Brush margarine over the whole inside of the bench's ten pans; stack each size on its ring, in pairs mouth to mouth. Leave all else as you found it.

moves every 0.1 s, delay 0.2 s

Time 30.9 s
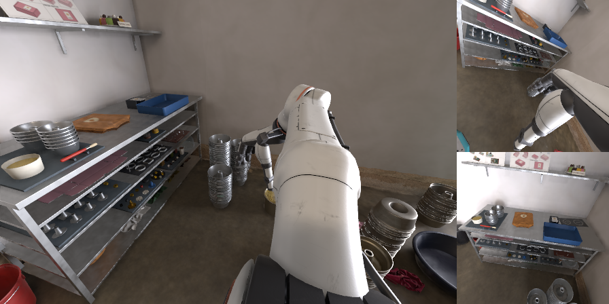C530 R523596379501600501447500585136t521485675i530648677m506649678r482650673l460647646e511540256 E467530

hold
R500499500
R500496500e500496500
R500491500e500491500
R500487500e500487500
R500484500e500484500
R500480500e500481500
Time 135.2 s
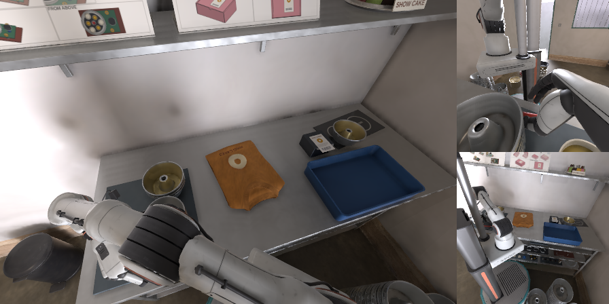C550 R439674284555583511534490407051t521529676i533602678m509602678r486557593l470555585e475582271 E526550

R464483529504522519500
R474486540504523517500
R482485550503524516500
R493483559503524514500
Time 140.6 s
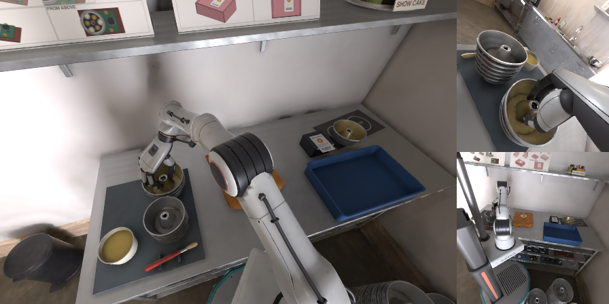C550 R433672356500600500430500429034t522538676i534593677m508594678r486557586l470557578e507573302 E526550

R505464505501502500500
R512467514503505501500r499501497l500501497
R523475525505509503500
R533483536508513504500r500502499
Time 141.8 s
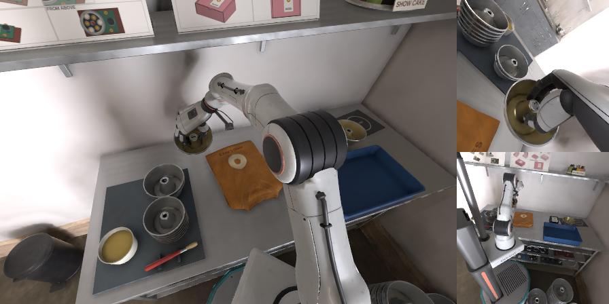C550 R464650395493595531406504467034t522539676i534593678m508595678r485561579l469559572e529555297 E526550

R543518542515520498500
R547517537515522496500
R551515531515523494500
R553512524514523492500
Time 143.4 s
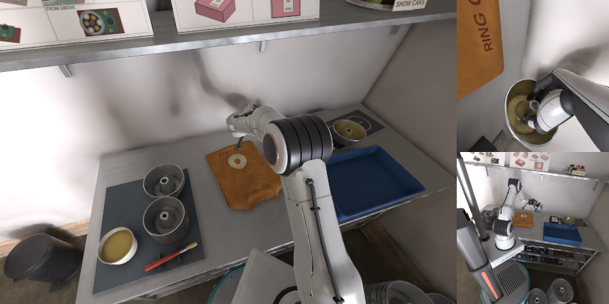C550 R552665436587542526463521590034t522539676i534593678m508595678r485561579l469559572e532565307 E526550

R506514492499508496500
R501507495
R500500498500501499500
hold
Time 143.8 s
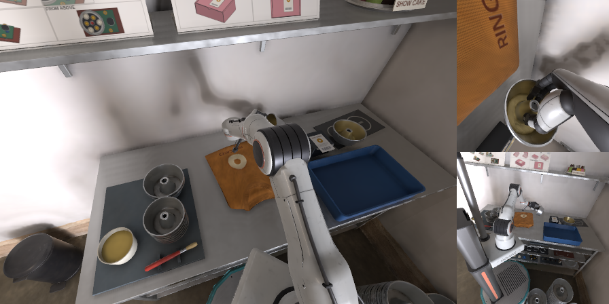C550 R558673432593536509481524595034t522539676i534593678m508595678r485561579l469559572e529576314 E526550

hold
hold
hold
R499504498500500502500
R498509497500500504500
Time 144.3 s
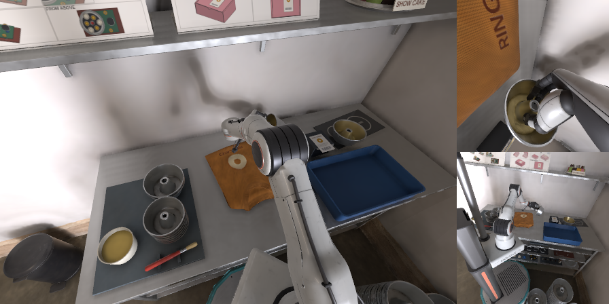C550 R558673432593536508482525595034t522539676i534593678m508595678r485561579l469559572e528577315 E526550

R499510498
R500507498
R501506498500500501500
R501504498
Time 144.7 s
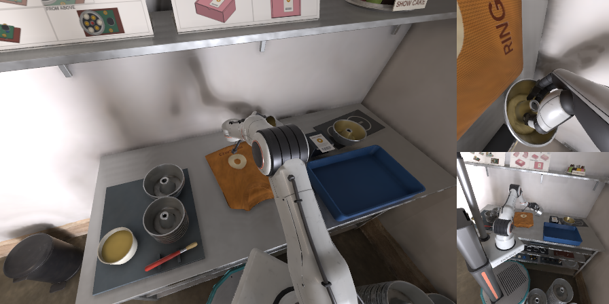C550 R557676431592539508481524595034t522539676i534593678m508595678r485561579l469559572e529578315 E526550

R501503499
hold
R501503498
hold
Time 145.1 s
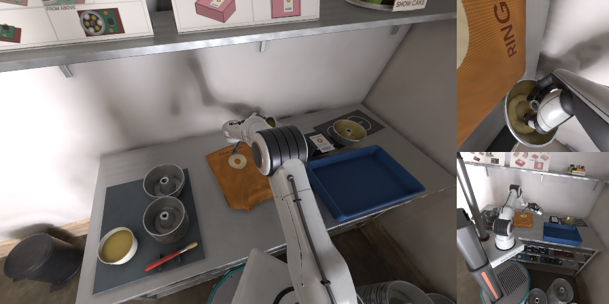C550 R557678432592539508481524595034t521539676i534592678m508595678r485561579l469559572e529579316 E526550

Rt503521494i498491497m501487495
Rt501507498i499497499m500495498
Rt500499500i500501500m500501500l500500501
Ri500502500m500502500l500500501
Rt500499500i500503500m500502500l501500500
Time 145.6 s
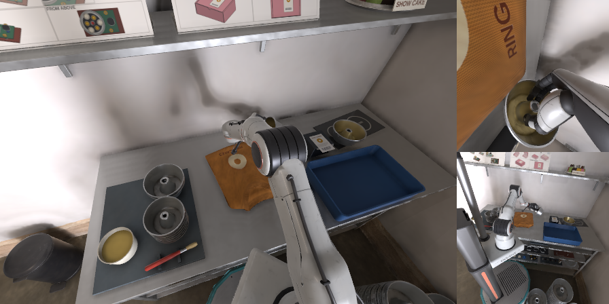C550 R557678432592539508481524595035t520537676i533592677m508595678r485561579l469559572e528579316 E526550

Rt500499500i500503500m500502500l501500500
Rt501495500i500507500m500506500r500499502l501499501
Rt501489501i500512501m500511500r500500505l500500504
Rt501491501i500511501m501509500r500499506l500499505
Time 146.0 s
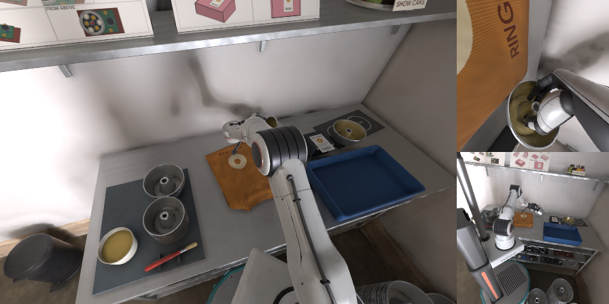C550 R558679432592540508481524595039t520536676i533595677m508598678r485561579l469559572e529579316 E526550

Rr501495507l502496506
Rm501501500r500497508l502497507
Rl501499505
Rr500501504l500501504
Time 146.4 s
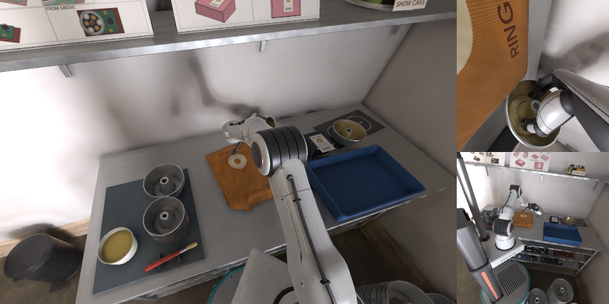C550 R558679432591540508481524595060t521526677i534607678m508608678r486559586l469557578e529579316 E526550

Rr500500503l500500502
R498498498
R488493497
R476486496l501500500
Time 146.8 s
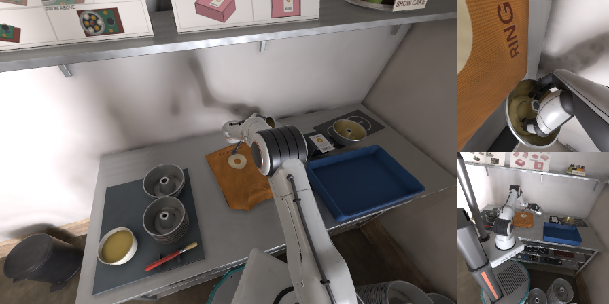C550 R557679432591540508481524595061t521525677i534607678m509608678r486557593l469556584e529579316 E526550

R467481496
R467482496
R480488497
hold
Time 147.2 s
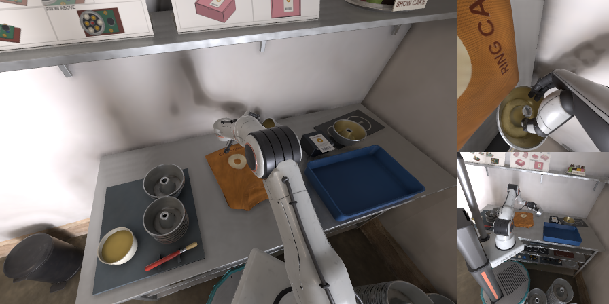C550 R546673431591540508481524595061t521525677i534607678m509608678r486557594l470555584e525578314 E526550

hold
hold
hold
hold
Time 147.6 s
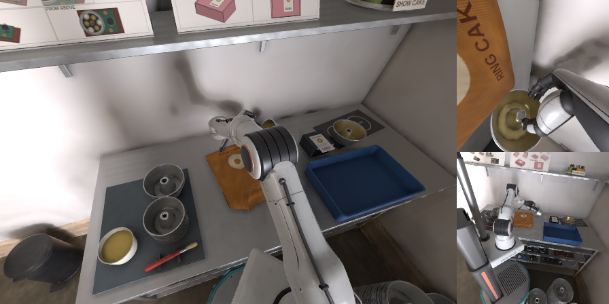C550 R543672430591540508481524595061t521525677i534607678m509608678r486557594l470556584e522577313 E526550

hold
R504486504501503501500t500496500i500504500m500503500
R510471509501505502500t500491500i500510500m500509500
R521458514501508506500t500486500i500514500m500514500
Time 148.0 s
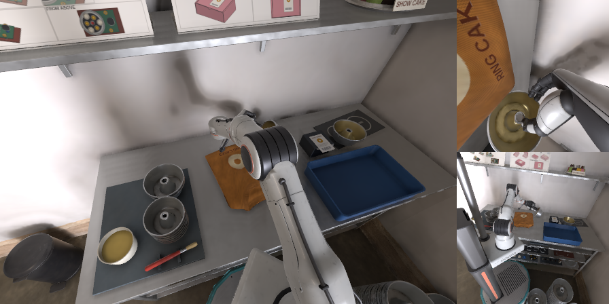C550 R543671430591540508481524595061t521525677i534607678m509608678r486557594l470555584e522578313 E526550

R532457513500510510500t500483500i500516500m500516500
R544468509497511515500t500482500i500517500m500517500
R551486504494511520500t500482500i500516500m500517500
R550505499493510523500t501484500i500516500m500517500
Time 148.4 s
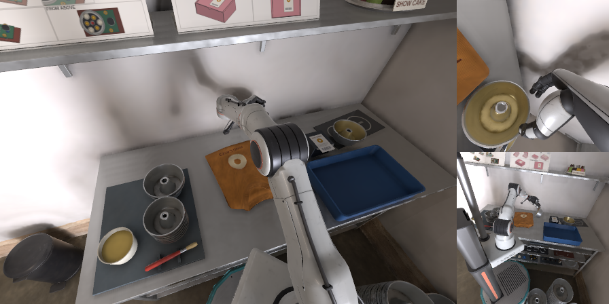C550 R554655435587549496491523597096t521508677i534625679m509625678r486557594l470555584e527575313 E526550

R543517496495508524500t500485498i500515498m500515499
R535519495497508525500
R527515497499508526500i500503499
R520509501502507527500
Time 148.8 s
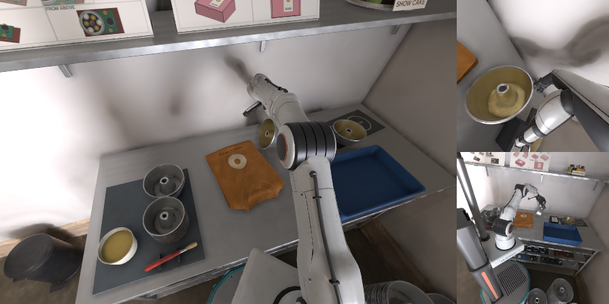C550 R572660434564574479496530595136t521486676i534646678m509647678r486557594l470555584e542575316 E526550

R514505503503507528500
R509500504504507528500
R505497505504506529500
R503494505505505530500
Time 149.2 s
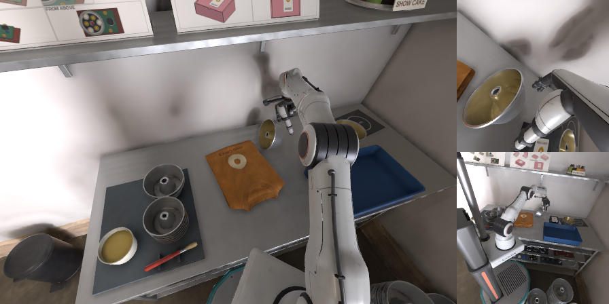C550 R578665435528593476494527596136t521484675i534648677m509649677r486557594l470555584e555578317 E526550

R501494503504505530500
R501495499503504530500
R502498496503503531500
R506500492503503532500
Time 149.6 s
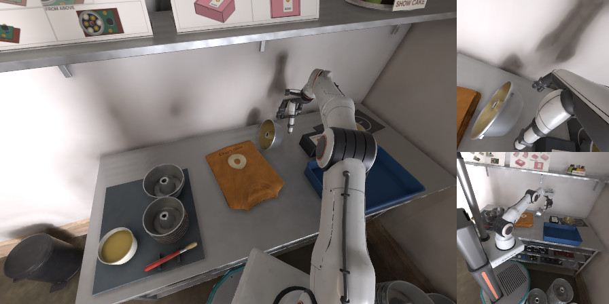C550 R577663438486597481491518598136t521484675i534649677m509649677r486557594l470555584e567582318 E526550

R508502489502503531500
R511502488502503528500
R511502489503503524500
R510501490503503519500
